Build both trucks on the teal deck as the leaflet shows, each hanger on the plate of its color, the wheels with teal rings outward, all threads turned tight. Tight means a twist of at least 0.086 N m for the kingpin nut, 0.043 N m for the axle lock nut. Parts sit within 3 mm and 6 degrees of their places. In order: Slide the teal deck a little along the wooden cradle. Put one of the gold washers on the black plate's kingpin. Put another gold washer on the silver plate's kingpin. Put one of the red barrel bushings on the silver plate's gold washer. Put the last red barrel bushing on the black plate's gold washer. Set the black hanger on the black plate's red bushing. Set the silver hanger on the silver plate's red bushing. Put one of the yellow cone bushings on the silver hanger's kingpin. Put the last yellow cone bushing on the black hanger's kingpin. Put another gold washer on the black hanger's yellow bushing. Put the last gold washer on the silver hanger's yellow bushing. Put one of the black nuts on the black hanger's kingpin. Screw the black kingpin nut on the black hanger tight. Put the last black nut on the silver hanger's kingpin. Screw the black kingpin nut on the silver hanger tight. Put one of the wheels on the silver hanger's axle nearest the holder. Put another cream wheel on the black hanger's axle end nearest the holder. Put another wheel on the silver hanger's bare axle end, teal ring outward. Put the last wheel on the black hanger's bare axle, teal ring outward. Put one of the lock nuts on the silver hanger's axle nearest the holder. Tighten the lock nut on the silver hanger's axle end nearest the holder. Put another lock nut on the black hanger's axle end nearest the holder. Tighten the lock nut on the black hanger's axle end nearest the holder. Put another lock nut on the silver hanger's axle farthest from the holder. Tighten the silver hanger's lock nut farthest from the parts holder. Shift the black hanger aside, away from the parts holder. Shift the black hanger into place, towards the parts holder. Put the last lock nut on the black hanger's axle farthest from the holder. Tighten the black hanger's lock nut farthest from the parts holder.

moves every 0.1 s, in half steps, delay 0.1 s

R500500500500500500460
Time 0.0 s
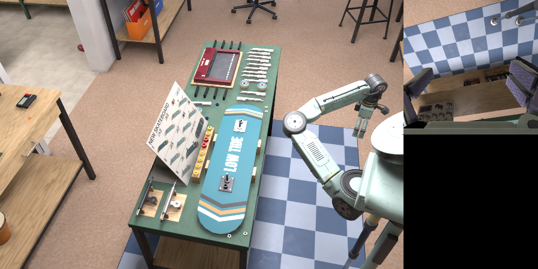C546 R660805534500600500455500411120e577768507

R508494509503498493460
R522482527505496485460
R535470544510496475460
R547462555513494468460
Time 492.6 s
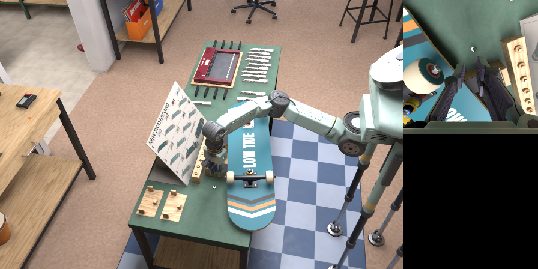C546 R495817488501600499422501563022e565773544

R489538498499512503500
R497514499
R500500500
hold
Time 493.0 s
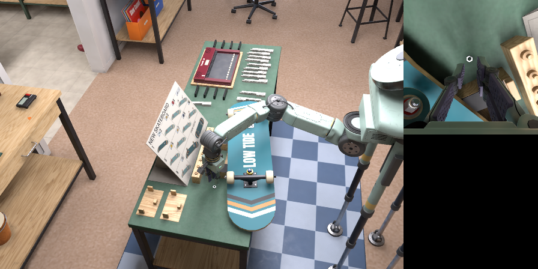C546 R493827488500600499429500570022e563777544

hold
hold
R502522499503502501500
R506544498
R504554500
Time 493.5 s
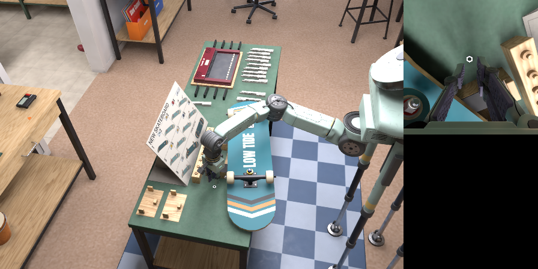C546 R493828488499600500429500571022e563777544

R503546501
R500526500
hold
hold
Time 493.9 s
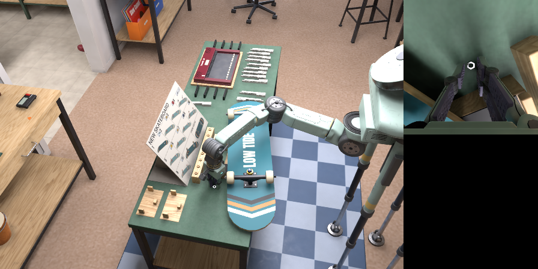C546 R494837487500600500429499571022e563781545

R500500500500500500478
hold
hold
hold
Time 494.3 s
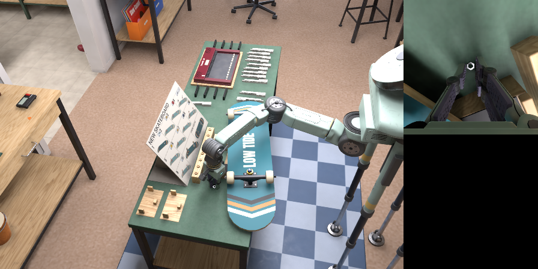C546 R493837487500600500429499571013e563781545

hold
hold
hold
hold
R500478500
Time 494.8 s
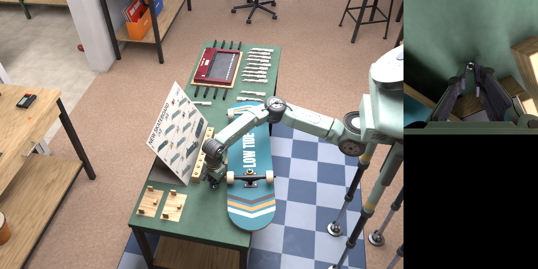C546 R494837487500600500429499571012e563781545

R500456500
R498436494
R497432488
R491434478
